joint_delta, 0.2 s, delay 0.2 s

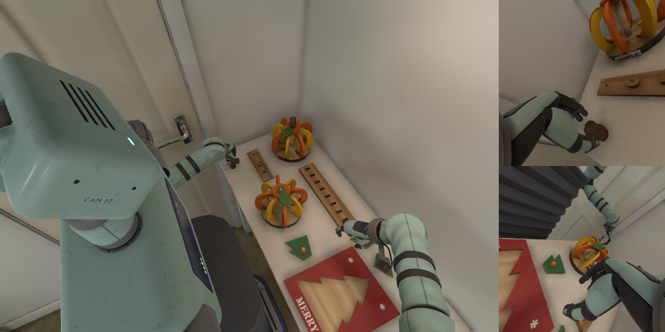R joints 66 33 -81 69 137 -69 -63, 446 -52 152, 0 0 -100, -42 91 0, 27, tips 13 12 104, 13 67 105, 6 37 62. L joints -20 13 15 110 15 -78 66, 268 466 51, 0 0 -100, -58 -81 0, 36, tips 13 -15 105, 20 -64 106, 6 -64 105. Torso joints 415. Base. Camera 132 -233 936, 17 57 -80, 91 -41 -10

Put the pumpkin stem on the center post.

R500500500500500500500499t500500499i500500500m500500499 L504498484437455570502491t500495500i500507500m500505500 B500500500
